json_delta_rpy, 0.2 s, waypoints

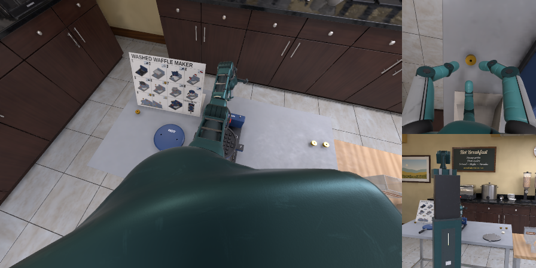R 598 -338 67, 0 0 -100, -60 80 0, 46, tips 0 -31 153, 27 16 153, -27 16 153. Base. Camera 89 -18 723, 41 -13 -90, -30 -95 0

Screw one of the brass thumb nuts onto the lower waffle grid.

{"arm": {"position": {"x": 0.0, "y": 0.0, "z": -11.5}, "index": {"index_x": 0.6, "index_y": -0.3, "index_z": 0.1}, "middle": {"middle_x": -0.6, "middle_y": -0.3, "middle_z": 0.1}}}
